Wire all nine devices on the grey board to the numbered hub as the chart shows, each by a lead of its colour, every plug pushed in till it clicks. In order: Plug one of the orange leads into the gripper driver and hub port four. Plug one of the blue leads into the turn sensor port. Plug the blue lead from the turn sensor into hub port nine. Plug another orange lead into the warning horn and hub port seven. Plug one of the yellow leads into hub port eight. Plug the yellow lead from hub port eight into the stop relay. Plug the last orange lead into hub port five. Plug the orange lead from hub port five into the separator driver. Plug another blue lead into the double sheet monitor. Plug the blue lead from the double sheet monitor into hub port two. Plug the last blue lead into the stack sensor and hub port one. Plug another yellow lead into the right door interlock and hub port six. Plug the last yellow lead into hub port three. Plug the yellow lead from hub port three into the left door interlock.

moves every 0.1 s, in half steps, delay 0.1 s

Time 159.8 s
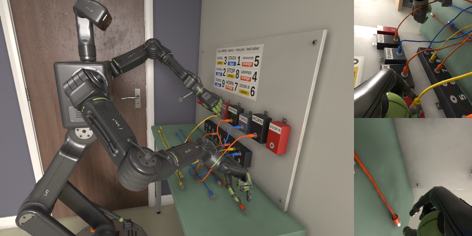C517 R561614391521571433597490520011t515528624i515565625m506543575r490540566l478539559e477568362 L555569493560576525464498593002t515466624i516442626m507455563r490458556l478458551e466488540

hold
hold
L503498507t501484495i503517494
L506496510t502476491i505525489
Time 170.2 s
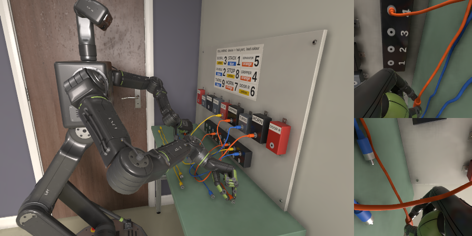C517 R547610391523571433597490522002t514533624i516558626m507544565r490542558l478541552e471565354 L514611534495571570402510482002t515466624i516442626m507456565r490458558l478459552e465540558

R394460489t501512496i502487495l500501499 L425476477502520502500t501488496i502512496r500499498e490486518
R400458497498498502500t502514496i502487495m500500498r500501498 L446484486502530502500t501486495i502513495
R430450528498490502500t502515495i502486495 L457488489503536503500
R468446561498482502500m500500499 L461490491503538505500t501491497i502509497m500499499
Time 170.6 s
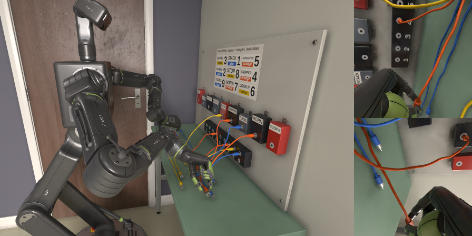C517 R525601389524570433597490524002t513533625i516557626m507545564r490543557l478542551e464559345 L498606529505571571400509497002t514466624i516443625m507455564r490457556l478458551e462537562

R505448581498474502500 L463488490501538504500t501494499i501506498
R524452587497466503500t502512497i502488496 L467490491501538504500m500500501r500501501l501501501
R530452588498462502500t501508498i501492497 L480496489502538502500m500501502r500501502e464502535
R526448588498462502500t502507498m500500501r500500501e545498537 L494500489502536502500e454514543
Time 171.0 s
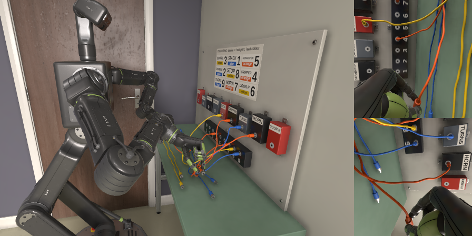C517 R524591405535570437591492541002t513534624i516557626m507545563r490543556l478542551e470562350 L491604527523570568404506526003t514466625i516442626m507455563r490457556l478458551e458532567

R517448590498462502500t502509497i501491497l501499501e547494539 L508498492500538502500t500493498i501507498m500501502e445510545
R509450592500462502500t502511497i501490497l501500500 L519492496500538502500t500492497i501509497m500500501e441498544
R498458592500462502500t502512496i501489496r499500499 L524484501502538502500t500490497i501510497m500500499r500500499e434492547
R491466590500462500500t503513496i502488495m500500499 L525474506502538502500t501489497i502511496m500499498r500499498l500499499e429486546
